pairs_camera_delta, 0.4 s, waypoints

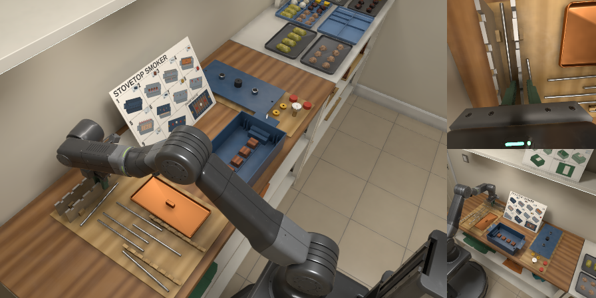R -396 110 1174, -7 66 75, 85 44 -31, 22. Base. Camera 1036, 7 -66 -75

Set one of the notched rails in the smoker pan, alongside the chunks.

position x=+0 y=+0 z=+0 grip=-17 | base forward=+0 left=+0 turn_left=+0.0
